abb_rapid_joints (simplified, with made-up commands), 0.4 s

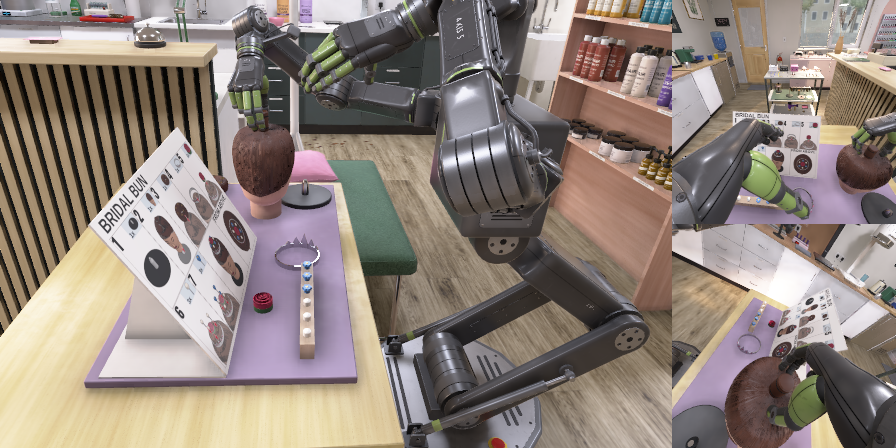R joints 92 27 -51 67 105 -101 -28, 509 -118 989, -16 2 -99, 17 98 0, 53, tips 15 13 124, 24 81 125, 6 81 125, -10 41 66, -22 39 59. L joints 120 52 -52 123 92 -103 106, 358 149 1139, 30 -53 -80, -92 -37 -10, 96, tips 15 12 123, 21 -106 124, 4 -106 125, -13 -107 122, -28 -104 102. Torso joints 232. Base. Camera 415 928 1285, -7 -88 -47, -100 6 3
T_ROB_R: MoveAbsJ [91.5,27.3,-51.2,67.4,105.3,-101.5,-28.4], v10, fine, tool0;
T_ROB_R: g_MoveTo 53.4;
T_ROB_R: Set_thumb [14.8,12.5,124.0];
T_ROB_R: Set_index [24.1,80.9,125.1];
T_ROB_R: Set_middle [6.5,80.8,125.4];
T_ROB_R: Set_ring [-10.0,40.6,66.3];
T_ROB_R: Set_little [-21.6,39.4,59.5];
T_ROB_L: MoveAbsJ [119.6,52.2,-51.9,123.3,91.6,-102.8,105.7], v10, fine, tool0;
T_ROB_L: g_MoveTo 96.0;
T_ROB_L: Set_thumb [15.0,12.0,123.1];
T_ROB_L: Set_index [21.1,-105.7,124.2];
T_ROB_L: Set_middle [4.0,-106.2,125.3];
T_ROB_L: Set_ring [-12.6,-106.9,121.5];
T_ROB_L: Set_little [-28.2,-104.4,102.2];
Set_torso [232.2];
Set_base [0.0,0.0,0.0];

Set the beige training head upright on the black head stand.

T_ROB_R: MoveAbsJ [91.6,27.2,-51.2,67.3,105.3,-101.5,-28.4], v10, fine, tool0;
T_ROB_R: g_MoveTo 41.7;
T_ROB_R: Set_thumb [14.8,18.5,124.0];
T_ROB_R: Set_index [24.2,74.7,125.1];
T_ROB_R: Set_middle [6.5,74.6,125.4];
T_ROB_R: Set_ring [-10.0,40.6,66.5];
T_ROB_R: Set_little [-21.4,39.4,59.5];
Set_base [-0.1,0.0,0.0];
